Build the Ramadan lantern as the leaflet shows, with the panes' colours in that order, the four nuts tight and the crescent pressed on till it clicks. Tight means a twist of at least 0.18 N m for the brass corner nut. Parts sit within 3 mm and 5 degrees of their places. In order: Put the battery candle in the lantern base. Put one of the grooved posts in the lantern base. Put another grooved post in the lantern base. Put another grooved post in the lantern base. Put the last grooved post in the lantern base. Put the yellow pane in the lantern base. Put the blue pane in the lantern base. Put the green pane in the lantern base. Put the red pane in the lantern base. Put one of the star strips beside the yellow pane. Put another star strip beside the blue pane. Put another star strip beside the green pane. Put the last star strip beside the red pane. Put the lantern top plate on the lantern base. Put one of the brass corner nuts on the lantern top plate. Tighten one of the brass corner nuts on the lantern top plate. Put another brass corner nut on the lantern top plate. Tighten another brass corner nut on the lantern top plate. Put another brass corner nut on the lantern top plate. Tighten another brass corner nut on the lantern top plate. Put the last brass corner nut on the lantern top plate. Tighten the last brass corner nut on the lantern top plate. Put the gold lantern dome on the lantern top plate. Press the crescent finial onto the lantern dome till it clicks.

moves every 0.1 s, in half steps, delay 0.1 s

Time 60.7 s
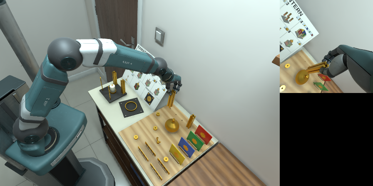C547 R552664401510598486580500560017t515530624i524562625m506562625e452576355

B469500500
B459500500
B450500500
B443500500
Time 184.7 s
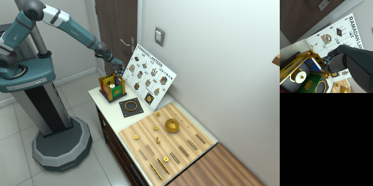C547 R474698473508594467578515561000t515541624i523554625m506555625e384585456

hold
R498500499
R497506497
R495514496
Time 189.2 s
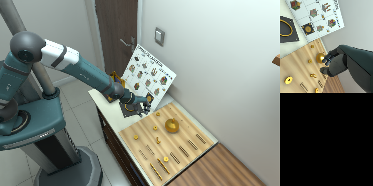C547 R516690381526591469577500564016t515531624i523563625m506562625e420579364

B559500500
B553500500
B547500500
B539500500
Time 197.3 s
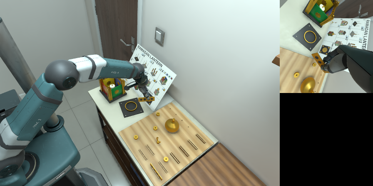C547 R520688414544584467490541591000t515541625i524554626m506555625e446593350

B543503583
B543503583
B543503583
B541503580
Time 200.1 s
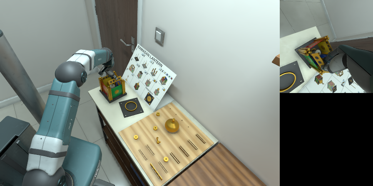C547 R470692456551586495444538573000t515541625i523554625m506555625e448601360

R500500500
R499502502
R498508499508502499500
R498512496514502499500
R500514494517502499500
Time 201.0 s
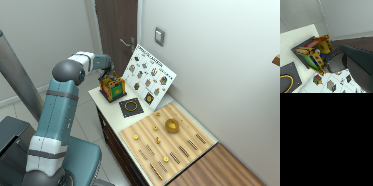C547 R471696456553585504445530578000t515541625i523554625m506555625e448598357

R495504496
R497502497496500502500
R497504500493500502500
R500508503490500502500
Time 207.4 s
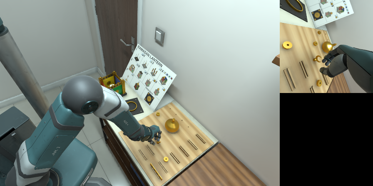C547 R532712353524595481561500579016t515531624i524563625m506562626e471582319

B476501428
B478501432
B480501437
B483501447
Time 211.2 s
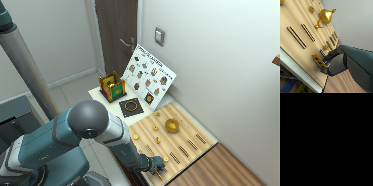C547 R532730322517595474583500556010t515534625i524559625m506558626e474595311

Rt500506500i500495500m500495500
Ri500494500m500496500
R500490500t500502499i500499500m500498499
R500474500t500506498i499498499m500497498
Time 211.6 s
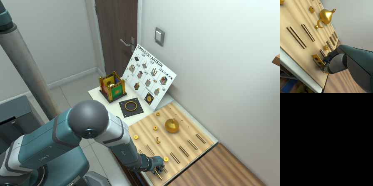C547 R532729322517595474583500556001t515538625i524554626m507553626e474595311

R500456500t501510496i499497498m499495497
R500442503t501511496i499496498
R505426512497496503500t501511496i499495498m499494497
R510410525495492506500
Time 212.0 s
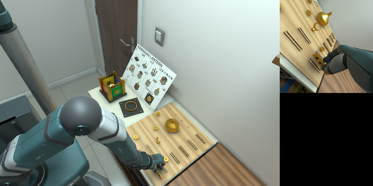C547 R532722322517595474583500556000t516539624i524554625m506552625e469589310

R514398536493488508500
R514392539493488508500t500510497
R514394539493488508500
R514400539493488508500
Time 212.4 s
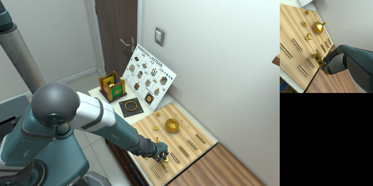C547 R535702328515595472579506562000t516539624i524554625m506552625e457577309

R511426533495490506500
R507468525496492505500
R505500515
hold
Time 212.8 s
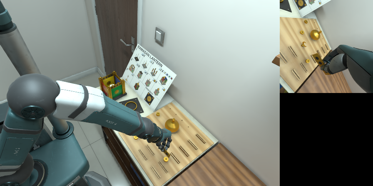C547 R537687334513594470573511567000t515539624i524554625m506552625e450573310

hold
R497498500500500500500
hold
R500500500
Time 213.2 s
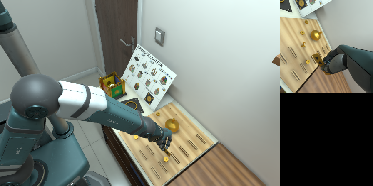C547 R537688335513594470573512568000t515539624i524554625m506552625e451573310

B498500500
B493500499
B486500499
B477500498
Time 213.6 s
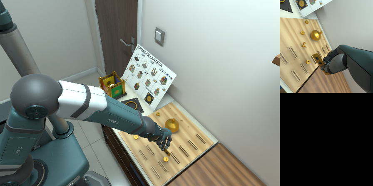C547 R537688336513595470573512567000t515539624i524554625m506552625e450573311

B469500498
B461500497
B455500496
B448500495
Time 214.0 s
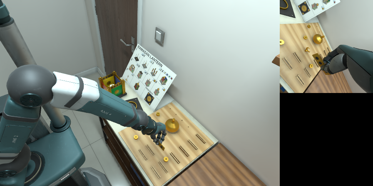C547 R530688344512594470573512567000t515539624i524554625m506552625e443573320

B442500494
B437500494
B433500493
B429500492
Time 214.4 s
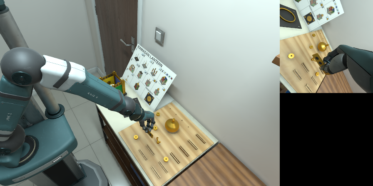C547 R517688361512594470574512566000t515539624i524554625m506552625e430573338

B427501491
B425501491
B424501492
B423500493
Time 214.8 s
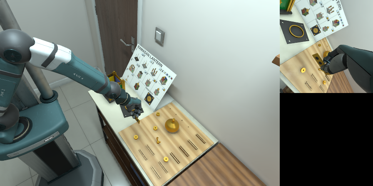C547 R502688382511594469576512564000t515539624i524554625m506552625e414573361

B425500493
B426501492
B429501491
B432500493
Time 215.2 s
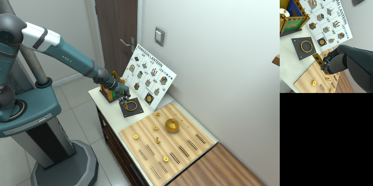C547 R485688405511594469577512562000t515539624i524554625m506552625e397573386

B437500495
B442500494
B447500494
B454500495
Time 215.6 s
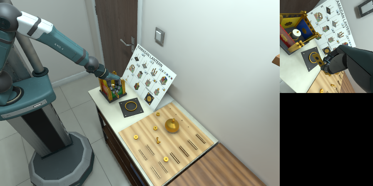C547 R472688425510594469579512561000t515539624i524554625m506552625e383573408

B461500495
B468500496
B475500497
B483500498
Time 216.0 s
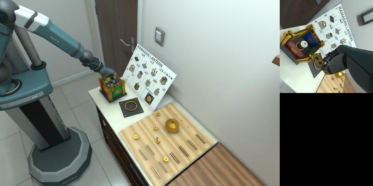C547 R464688438510594469579512560000t515539624i524554625m506552625e375573422

hold
hold
hold
hold
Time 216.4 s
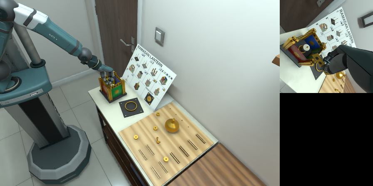C547 R461688441510594469580512560000t515539624i524554625m506552625e373573425

hold
R496484505
R494474510500498503500
R480480535499494507500
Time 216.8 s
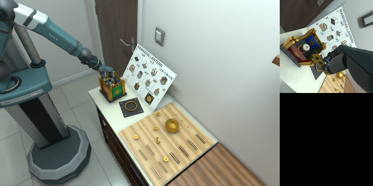C547 R461687441510594469579512560000t515539624i524554625m506552625e372573425

R469498558498488511500
R464518566498488514500
R468528562500488513500
R477532541499492507500
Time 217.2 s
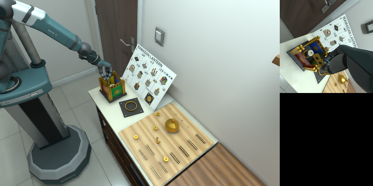C547 R456686451505595468574518564000t515539624i524554625m506552625e370572428

R489530522
R496522507
hold
R499500502
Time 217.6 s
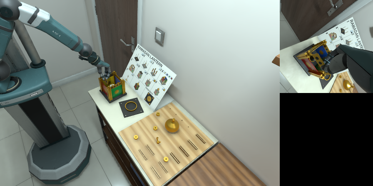C547 R453692456503595468571520567000t515539624i524554625m506552625e373574431

hold
hold
hold
R498504499501500496500
R497506497504500490500
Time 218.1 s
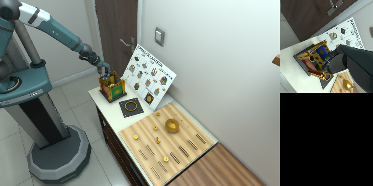C547 R453692456503595468571520567000t515539624i524554625m506552625e373574431

R494510495504500483500
R492512493506500478500
R494512495506500481500
R495510496505500485500
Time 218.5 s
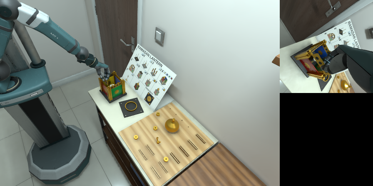C547 R453694456513595471573510568000t515539624i524554625m506552625e372573431

R498510499502500491500t499511496m500495498
R497510500
R497506503501500498500
R496504505
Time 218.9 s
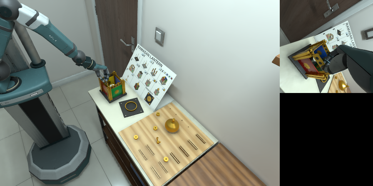C547 R452696455520594473573504568000t515540624i524554625m507553626e372574431

R500502503498500506500
R503504503495500515500
R507506501493500523500
R507508501492500525500
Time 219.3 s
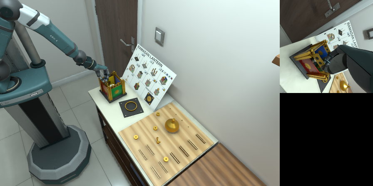C547 R452697456516595472573507568000t515540624i524554625m507553626e373574431

R506506500496500517500
hold
R500500500
R499498502500500500500
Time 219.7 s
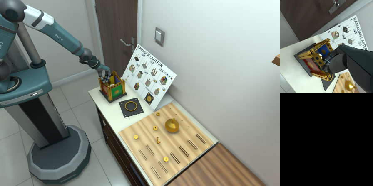C547 R453698456504595469572519567000t515540624i524554625m507553626e376576432

hold
R500500500
hold
hold
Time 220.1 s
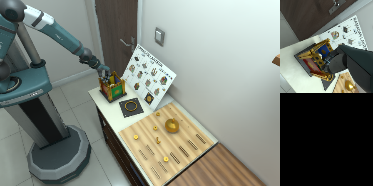C547 R453698456504595469572519567000t515540624i524554625m507553626e376576432

hold
R500502500t501510497m499494497
hold
hold
hold
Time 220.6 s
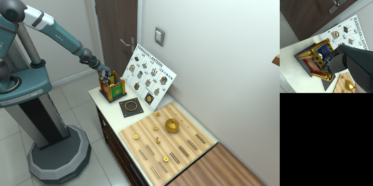C547 R453698456504595469572519567000t515539624i524554625m506552626e376577432

R497506497
R494514495
R495518496
R498520499
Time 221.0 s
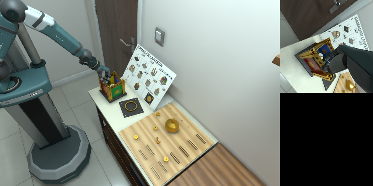C547 R452700456505595468572519567000t515539625i524554625m506552625e377577432

R498518499
R498516499
hold
hold
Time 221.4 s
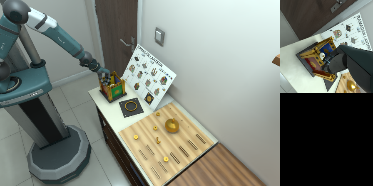C547 R452703455505595469572519567000t516539625i524554625m506551625e379579433

hold
R500502500499500502500t500509497i499496499m500496499
R500500500t500503499i500499499m500499499
Rt500499500i500501500m500501500
R498494499t500497500i500503500m500503500
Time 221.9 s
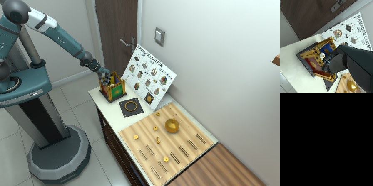C547 R452703456504595468572519567000t516538625i524554625m506552625e379579433

R498480499t500495500i500505500m500505500
R501462498500502500500t500484499i501517500m500518500
R506452490504510498500t500475499i500524500m500528500
R515450476508520499500t500467499i500532500m500530500
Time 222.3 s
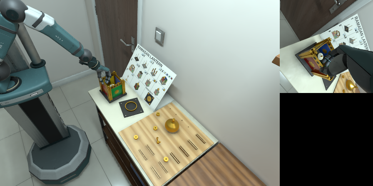C547 R452698455504595469572519566022t516528625i524565626m506564625e377577432

R527470460515534497500t500469500i499533500m500531501
R537490445520546496500m500525500
R542506436524552494500t500488499
R542510433524552494500i500502499m500506499
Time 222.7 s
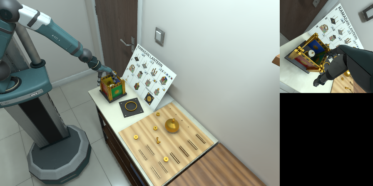C547 R458693447499598479588511547094t515493625i524602626m506601626e375575428

R539524433525552493500
R536542436524548494500
R528564453518534494500
R516576472510520495500
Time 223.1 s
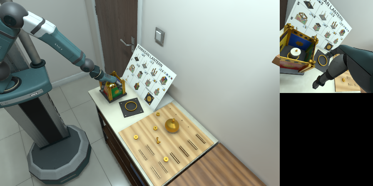C547 R466700435499600497599502515096t516490624i523599626m506604626e381578423

R505568488
R500550494501502498500
R500526497
hold
